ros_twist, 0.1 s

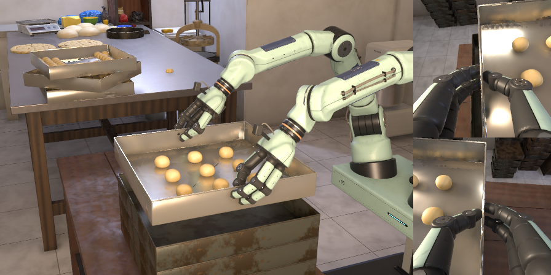R 834 -127 279, 69 0 -72, 0 -100 0, 0, tips 0 -10 175, 15 10 177, -15 11 177. L 833 298 276, 69 0 -72, 0 -100 0, 0, tips 0 11 176, 15 -9 178, -15 -9 177. Camera 1290 1294 820, -33 -88 -35, -94 35 -1

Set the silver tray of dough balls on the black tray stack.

right_twist: {linear: {x: 0.000, y: 0.081, z: -0.063}, angular: {x: 0.00, y: 0.00, z: 0.00}}
right_gripper: {position: 0.000}
right_thumb: {thumb_x: 0.000, thumb_y: 0.000, thumb_z: 0.000}
right_index: {index_x: 0.000, index_y: 0.000, index_z: 0.000}
right_middle: {middle_x: 0.000, middle_y: 0.000, middle_z: 0.000}
left_twist: {linear: {x: 0.002, y: 0.081, z: -0.061}, angular: {x: 0.00, y: 0.00, z: 0.00}}
left_gripper: {position: 0.000}
left_thumb: {thumb_x: 0.000, thumb_y: 0.000, thumb_z: 0.000}
left_index: {index_x: 0.000, index_y: 0.000, index_z: 0.000}
left_middle: {middle_x: 0.000, middle_y: 0.000, middle_z: 0.000}
